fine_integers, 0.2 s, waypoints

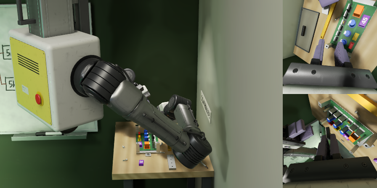R 486 61 119, 3 76 -65, -13 -64 -76, 7. L 506 168 128, 18 -59 -79, -82 35 -45, 27. Base. Camera -624 -1295 884, 56 75 -34, 79 -61 -2
48586,6077,11891,-22713,1642,330,689,50573,16819,12808,14269,-24510,9555,2723,0,0,0

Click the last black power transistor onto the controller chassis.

48526,6599,11282,-22720,5325,1222,35,50590,18384,12841,14261,-24503,9564,2723,-12,1,1
